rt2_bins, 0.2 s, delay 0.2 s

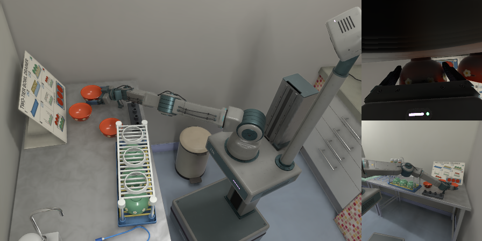R 547 -726 829, 71 -61 -35, 65 76 1, 108. Base. Camera 845 584 2047, -40 -56 -72, -87 47 11

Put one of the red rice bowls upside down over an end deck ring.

0 128 130 152 131 126 126 28 128 128 128
